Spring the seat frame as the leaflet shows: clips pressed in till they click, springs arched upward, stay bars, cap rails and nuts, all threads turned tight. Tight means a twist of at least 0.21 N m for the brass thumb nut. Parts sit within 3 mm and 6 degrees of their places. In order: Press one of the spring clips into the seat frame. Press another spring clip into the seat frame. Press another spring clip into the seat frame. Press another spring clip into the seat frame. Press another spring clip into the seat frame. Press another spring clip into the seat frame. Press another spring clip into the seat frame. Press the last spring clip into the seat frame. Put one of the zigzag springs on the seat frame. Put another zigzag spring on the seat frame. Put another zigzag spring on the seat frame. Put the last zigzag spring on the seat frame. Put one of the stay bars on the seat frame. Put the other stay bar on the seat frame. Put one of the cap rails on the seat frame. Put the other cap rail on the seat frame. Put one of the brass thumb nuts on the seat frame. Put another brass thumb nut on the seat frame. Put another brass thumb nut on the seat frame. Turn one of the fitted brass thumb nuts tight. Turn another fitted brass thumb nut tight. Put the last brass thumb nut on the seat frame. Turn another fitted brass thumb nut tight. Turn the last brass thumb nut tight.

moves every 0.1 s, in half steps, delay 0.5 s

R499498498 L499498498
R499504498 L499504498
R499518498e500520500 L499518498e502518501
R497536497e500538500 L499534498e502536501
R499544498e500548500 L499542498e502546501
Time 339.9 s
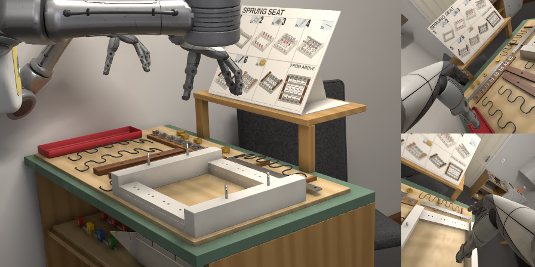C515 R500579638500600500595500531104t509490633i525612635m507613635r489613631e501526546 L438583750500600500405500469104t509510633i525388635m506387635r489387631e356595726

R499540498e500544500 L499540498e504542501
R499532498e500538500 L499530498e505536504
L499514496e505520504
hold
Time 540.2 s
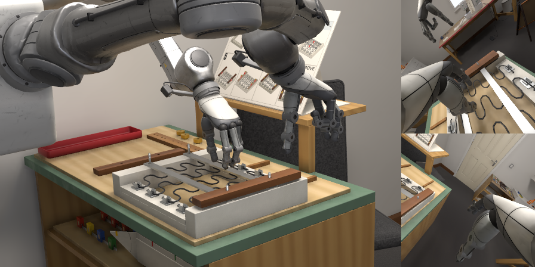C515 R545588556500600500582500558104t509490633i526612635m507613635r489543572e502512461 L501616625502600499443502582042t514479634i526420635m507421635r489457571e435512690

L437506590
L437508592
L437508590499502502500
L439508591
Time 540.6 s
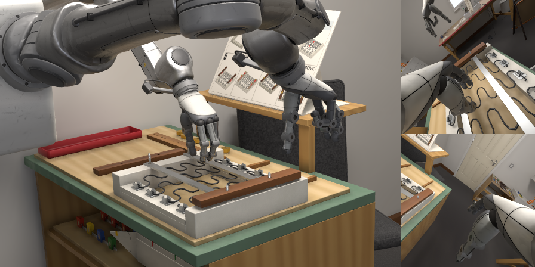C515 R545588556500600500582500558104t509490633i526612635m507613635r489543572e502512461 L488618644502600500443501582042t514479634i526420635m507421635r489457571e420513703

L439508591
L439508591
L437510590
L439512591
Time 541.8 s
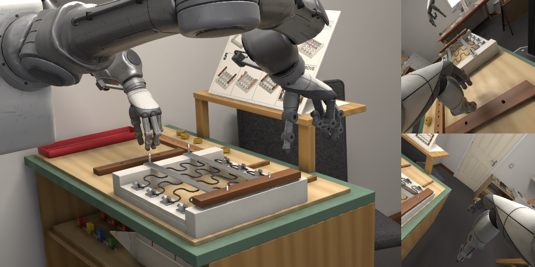C515 R545588556500600500582500558104t509490633i526612635m507613635r489543572e502512461 L450628701501600499443501582042t514479634i526420635m507421635r489457571e374521719

hold
hold
hold
L501500498
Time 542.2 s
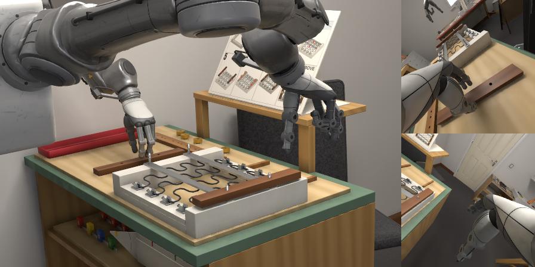C515 R545588556500600500582500558104t509490633i526612635m507613635r489543572e502512461 L448634705500600500443500582042t514479634i526420635m507421635r489457571e374526719

hold
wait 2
L499508498
L499518498500502500500
L499524498
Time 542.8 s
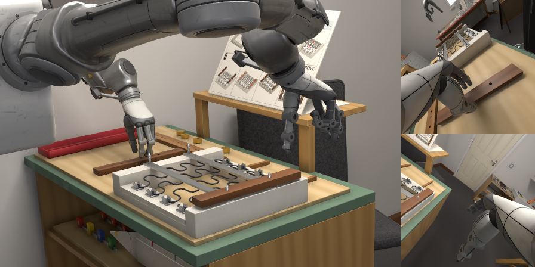C515 R545588556500600500582500558104t509490633i526612635m507613635r489543572e502512461 L448634705500600500443500582042t514479634i526420635m507421635r489457571e374526719

L499522498
L499514498
L498504499
hold
Lt500499500i499502500m500502500
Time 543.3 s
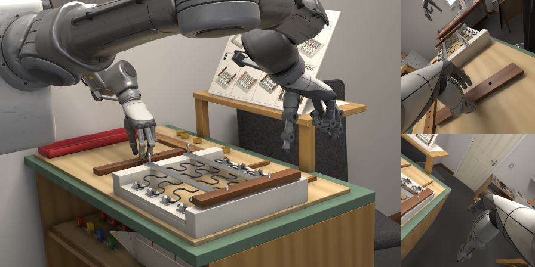C515 R545588556500600500582500558104t509490633i526612635m507613635r489543572e502512461 L448637705500600500444500583042t514479634i526420635m507421635r489457571e375528719

Lt501496500i499505500m500505500
hold
Lt501496500i500505500m500505500
Lt501497500i500505500m500505500
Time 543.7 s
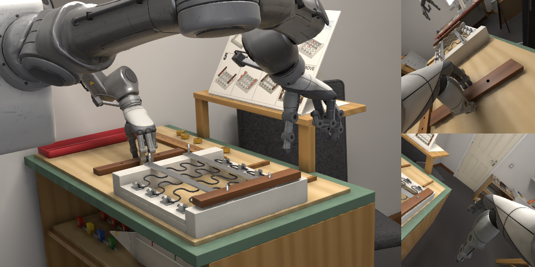C515 R545588556500600500582500558104t509490633i526612635m507613635r489543572e502512461 L448639705500600500444500583042t514479634i526420635m507421635r489457571e375529719

Lt500497500i500505500m500505500
Lt500498500i500501500m500501500
Lt501491498i500503499m500503498r500500498
Lt501484496i499505498m500505497r500500497
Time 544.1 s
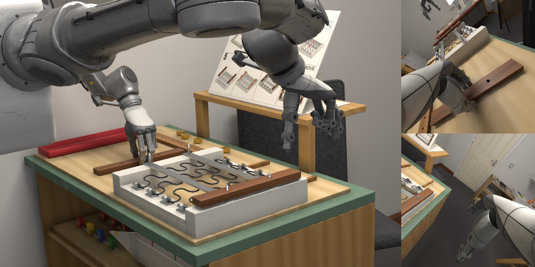C515 R545588556500600500582500558104t509490633i526612635m507613635r489543572e502512461 L448639705500600500444500583033t514475634i525425635m507425635r489457571e375529719

Lt501482496i499507498m500507497r500500497
L498494499t501483496i499509498m499509497r500500497
L498480499t501484496r500500497
L501464496t501484496r500500497
L511454476t501484496r500500497
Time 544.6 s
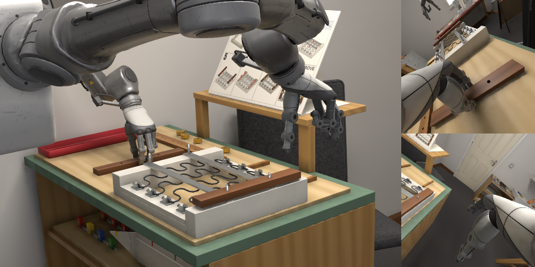C515 R545588556500600500582500558104t509490633i526612635m507613635r489543572e502512461 L448639705500600500444500583031t515474634i526427635m507427635r489457570e375529719

L524450453500498500500t501484496r500499497
L535448435t501484496r500499497e529462494
L542448425t501484496r500499497e538462492
L546448419t501484496r500499498e544462490
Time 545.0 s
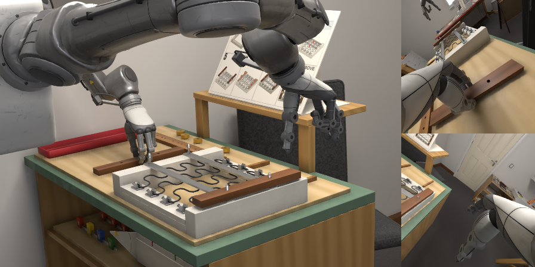C515 R545588556500600500582500558104t509490633i526612635m507613635r489543572e502512461 L448637705500600500444500583029t515473634i525428635m507428635r489457566e374527719

L546450419498498499500t501484496e545462488
L544450419t501484496r500498499
L544452419t501484496
L543456421t501484496m500508498
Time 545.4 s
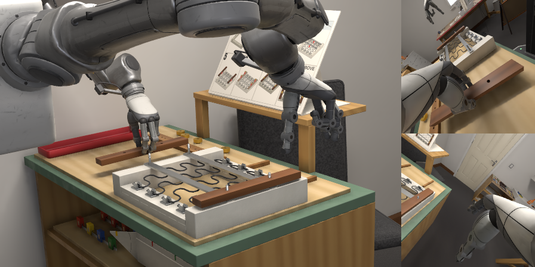C515 R545588556500600500582500558104t509490633i526612635m507613635r489543572e502512461 L454627695500600500443500582029t515473634i525428635m506428635r489456563e379519718

L539466428500498500500t501484496
L527484449t501484496
L514502471t501484496
L503514490t501484496
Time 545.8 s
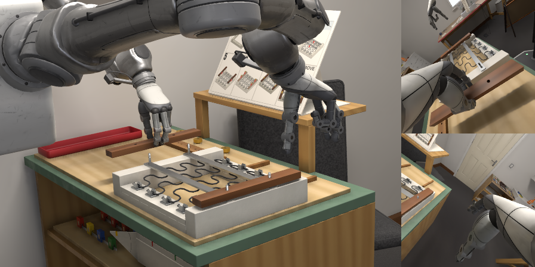C515 R545588556500600500582500558104t509490633i526612635m507613635r489543572e502512461 L464617678500600500443500582029t515473634i525428635m506428635r489454561e389510715

L499516498t501484496
L498510501t500484496
Lt500484496
L496498499501500498500t500484496
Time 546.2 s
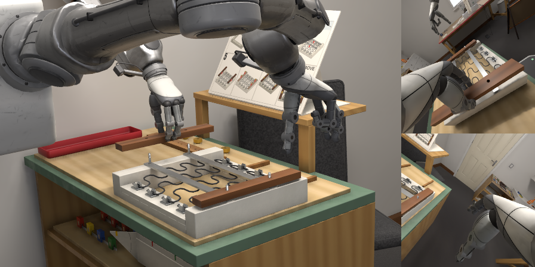C515 R545588556500600500582500558104t509490633i526612635m507613635r489543572e502512461 L471611665499600500442499581029t515473634i526428635m507428636r489453560e398507712

L496498499t500484496
Lt500484496
Lt500484496
Lt500484496
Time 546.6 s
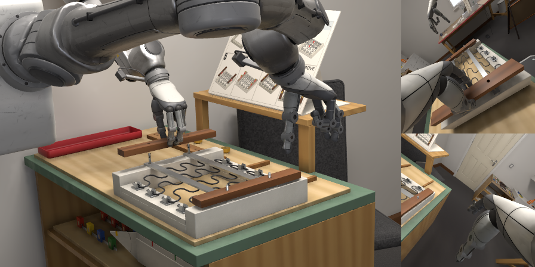C515 R545588556500600500582500558104t509490633i526612635m507613635r489543572e502512461 L472614664500600500442500581029t515473634i526428635m507428636r489453560e399509712

Lt500484496
L496498501t500484496
Lt500484496m500508497
Lt500484496
Lt500484496
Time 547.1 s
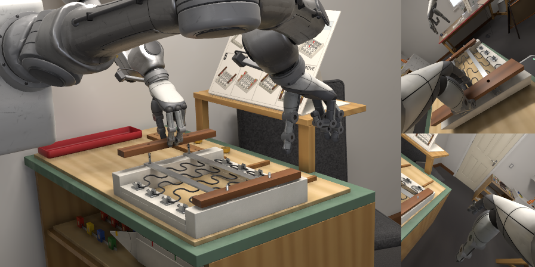C515 R545588556500600500582500558104t509490633i526612635m507613635r489543572e502512461 L472614664500600500442500581029t515473634i526428635m507428636r489453560e398509712

Lt500484496
L500502500t500484496
L500510500498500499500t500484496
L500518500t500484496
L498524499t500484496
L498530499t500484496
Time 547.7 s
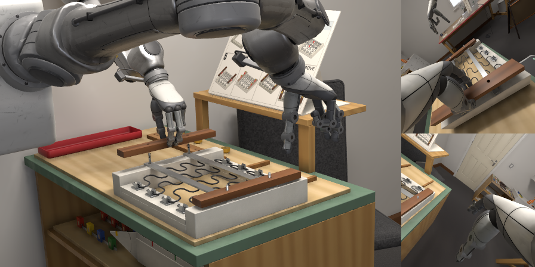C515 R545588556500600500582500558104t509490633i526612635m507613635r489543572e502512461 L471614664500600500442500581029t515473634i526428635m507428635r489453560e398509712

L498532501t500484496
L498524501t500484496
L496510499t500484496
Lt500484496
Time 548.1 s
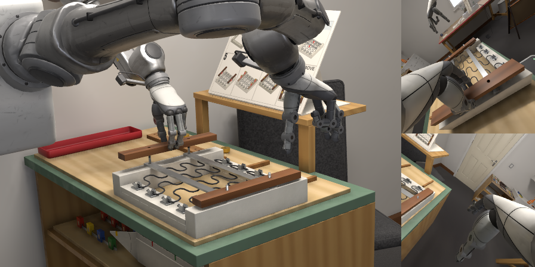C515 R545588556500600500582500558104t509490633i526612635m507613635r489543572e502512461 L472618664500600499442501581029t515473634i526428635m507428635r489453560e399513713

Lt500484496
Lt500484496
Lt500492499i499504499m500504499
Lt500500501i500501500m500501500
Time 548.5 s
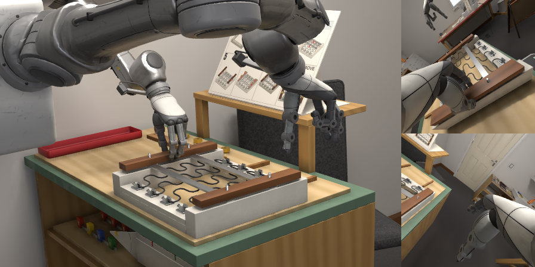C515 R545588556500600500582500558104t509490633i526612635m507613635r489543572e502512461 L472623664500600499442501581029t515473634i526428635m507428635r489453560e400517713

Lt500501500i500499500m500499500
hold
Lt500500499i500498500m500499500
Lm500498500
Lt499504500i500495500m500494500
Lt499505500i500494500m500493500r500502505
Lt499504500m500495500r500503507
Lt500501500r500503507
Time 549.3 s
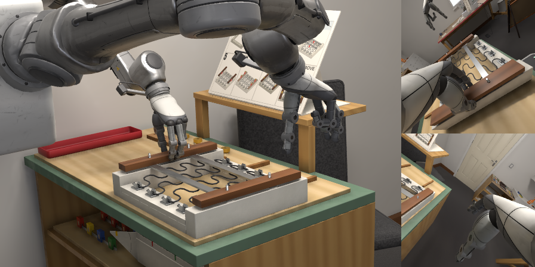C515 R545588556500600500582500558104t509490633i526612635m507613635r489543572e502512461 L472623664500600499442501581033t514475634i526426636m507426636r489453560e400517713

L498488501t500497500i500502500m499502500r500501506
L497466503i500502500
L497458510500492500500r500500503
L497470520500478500500
L495486534500466500500
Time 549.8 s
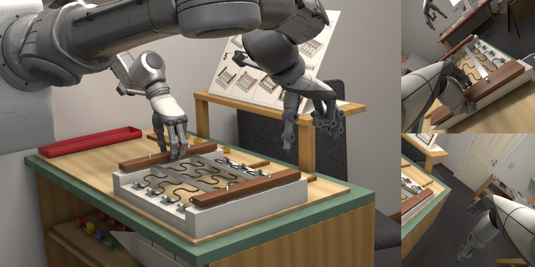C515 R545588556500600500582500558104t509490633i526612635m507613635r489543572e502512461 L472623664500600499442501581044t514480634i526420636m507419636r489456566e400517713

L495494548501462498500
L494500565501460498500
L492504579500460500500
L491508593501462498500
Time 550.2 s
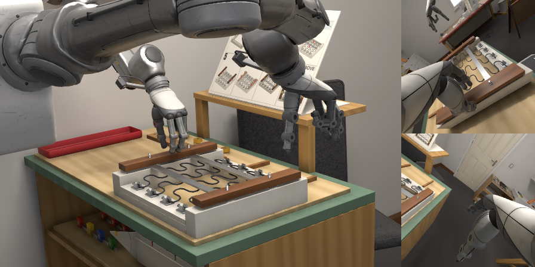C515 R545588556500600500582500558104t509490633i526612635m507613635r489543572e502512461 L472617665500600499439501579039t514477634i526422636m507421636r489457571e396512713

L492510604501464498500
L492514604501464498500
L494512596501462498500
L492512587500462500500
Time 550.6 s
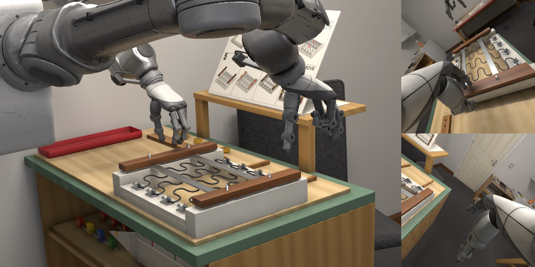C515 R545588556500600500582500558104t509490633i526612635m507613635r489543572e502512461 L471617677501600500419501559039t514477634i526422636m507422636r489457571e388511715

L492512581502462501500
L493512577502462499500
L495510577502462499500
L494512579501460498500
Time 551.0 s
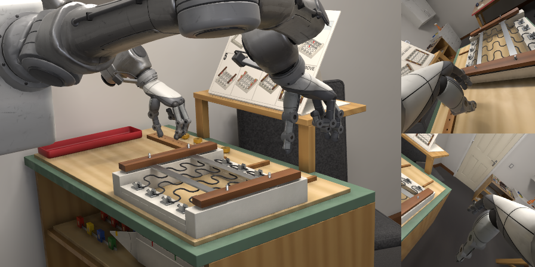C515 R545588556500600500582500558104t509490633i526612635m507613635r489543572e502512461 L470619698502600499406502535039t514477634i526422636m507422636r489457571e379515717

L495510577501460498500
L493512577502462499500
L494510579502462499500
L495512586502462499500
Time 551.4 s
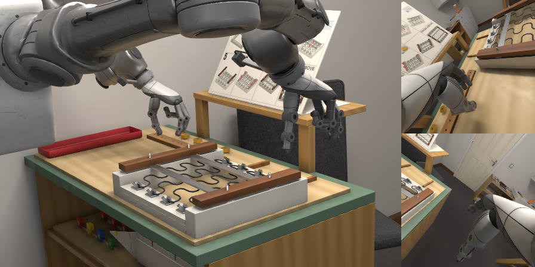C515 R545588556500600500582500558104t509490633i526612635m507613635r489543572e502512461 L469622715502600500400502507039t514477634i526422636m507422636r489457571e375517718

L496516596502462501500
L497516599502462501500
L502514596502462499500
L504514588502460499500
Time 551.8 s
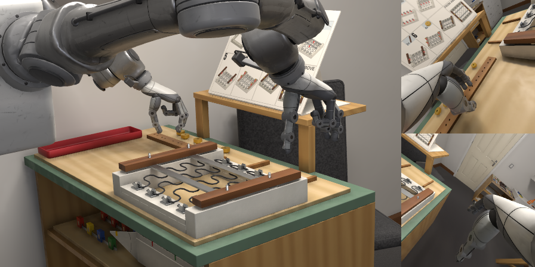C515 R545588556500600500582500558104t509490633i526612635m507613635r489543572e502512461 L468625732502600500402503479039t514477634i526422636m507422636r489457571e374520719

L507514577502460499500
L512512568502462499500
L515512558502462501500
L519512549502470501500
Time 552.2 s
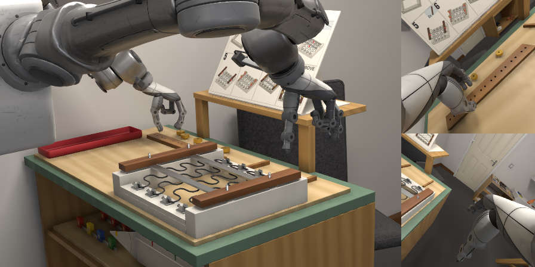C515 R545588556500600500582500558104t509490633i526612635m507613635r489543572e502512461 L467628753502600501412502453039t514477634i526422636m507422636r489457571e379524719

L525512542502484501500
L525508530
L515502513
L504498501
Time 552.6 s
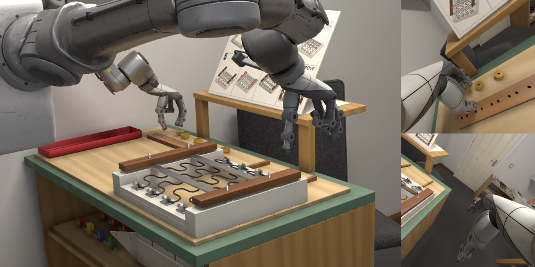C515 R545588556500600500582500558104t509490633i526612635m507613635r489543572e502512461 L469632769503600502429503430039t514477634i526422636m507422636r489457571e390527717

hold
hold
hold
hold
